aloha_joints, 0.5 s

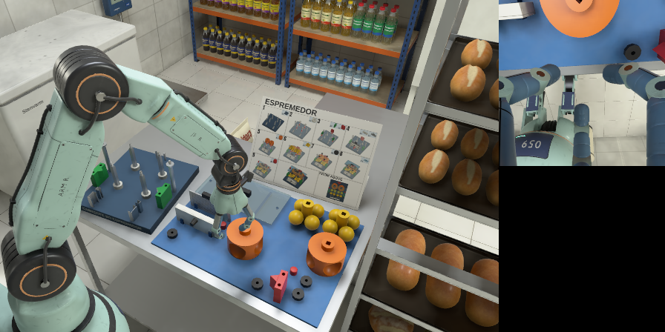R joints 28 17 118 8 38 90, 359 -196 183, 1 1 -100, -56 -83 -2, 49, tips 0 -33 146, 28 16 146, -28 16 147. Torso joints 273. Base. Camera -236 -592 1022, 65 37 -66, 50 -87 1
[0.496, 0.305, 2.051, 0.132, 0.669, 1.571, 0.34, 0.000, -0.033, 0.146, 0.028, 0.016, 0.146, -0.028, 0.016, 0.147, 0.273, 0.000, 0.000, 0.000]

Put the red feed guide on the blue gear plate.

[0.713, 0.497, 1.864, 0.148, 0.680, 1.506, 0.34, 0.000, -0.033, 0.146, 0.027, 0.016, 0.146, -0.028, 0.015, 0.146, 0.273, 0.000, 0.000, 0.000]
